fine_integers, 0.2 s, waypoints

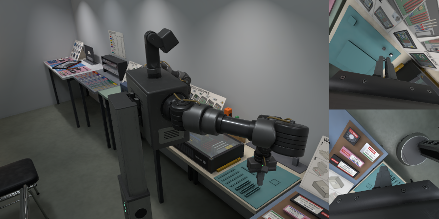R 369 -371 232, 0 0 -100, -94 33 0, 0. L 474 602 128, 0 1 -100, 67 -74 0, 8. Base. Camera -323 -1131 1054, 31 85 -42, 93 -37 -7
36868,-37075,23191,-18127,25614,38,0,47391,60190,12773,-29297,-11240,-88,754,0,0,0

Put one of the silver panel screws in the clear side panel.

36898,-37065,23188,-18129,25617,43,0,47400,60218,14648,-29352,-11283,-6,0,-6,0,-2
